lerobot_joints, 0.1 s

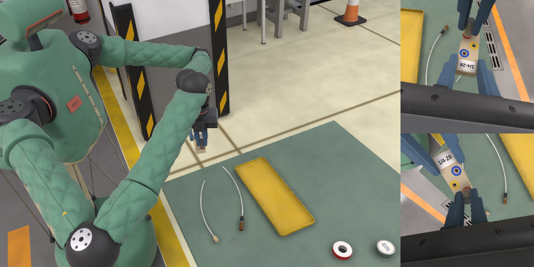R joints 83 45 -70 121 -87 105 -21, 639 -140 220, 0 0 -100, 99 13 0, 12. L joints 62 38 -63 131 62 -55 -162, 612 -86 196, 29 -79 -54, -94 -34 0, 31. Torso joints 588. Camera 868 -980 984, -20 74 -64, 98 19 -9
{"right_j1.pos": 83.1, "right_j2.pos": 44.6, "right_j3.pos": -70.2, "right_j4.pos": 121.3, "right_j5.pos": -86.9, "right_j6.pos": 105.2, "right_j7.pos": -21.2, "right_grip.pos": 11, "left_j1.pos": 62.2, "left_j2.pos": 37.6, "left_j3.pos": -63.1, "left_j4.pos": 131.0, "left_j5.pos": 62.0, "left_j6.pos": -55.1, "left_j7.pos": -161.9, "left_grip.pos": 28, "t1.pos": 588.4}

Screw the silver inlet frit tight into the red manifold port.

{"right_j1.pos": 83.2, "right_j2.pos": 44.7, "right_j3.pos": -70.6, "right_j4.pos": 121.3, "right_j5.pos": -86.9, "right_j6.pos": 104.9, "right_j7.pos": 6.8, "right_grip.pos": 0, "left_j1.pos": 62.1, "left_j2.pos": 37.7, "left_j3.pos": -63.1, "left_j4.pos": 131.1, "left_j5.pos": 61.8, "left_j6.pos": -54.8, "left_j7.pos": -162.0, "left_grip.pos": 0, "t1.pos": 589.5}
